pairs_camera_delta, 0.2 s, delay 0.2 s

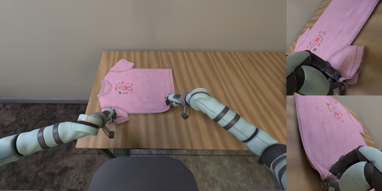R 145 54 692, -4 53 85, -69 -63 36, 4, tips 14 34 101, 17 48 103, 3 54 103. L -152 122 644, 1 54 84, -25 81 -52, 0, tips 14 -37 103, 18 -48 105, 3 -43 103. Base. Head 0 52. Camera 616, 0 -56 -83

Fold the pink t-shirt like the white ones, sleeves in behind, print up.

R: position x=-3 y=-1 z=+4 grip=+9 thumb thumb_x=-1 thumb_y=-9 thumb_z=+4 index index_x=+0 index_y=+5 index_z=+2 middle middle_x=+0 middle_y=+0 middle_z=+2 | L: position x=+0 y=+0 z=+1 thumb thumb_x=+2 thumb_y=-21 thumb_z=-11 index index_x=-2 index_y=+19 index_z=-9 middle middle_x=+1 middle_y=+5 middle_z=-2 | base forward=+0 left=+0 turn_left=+0.0 | head pan=-0.1 tilt=+0.0
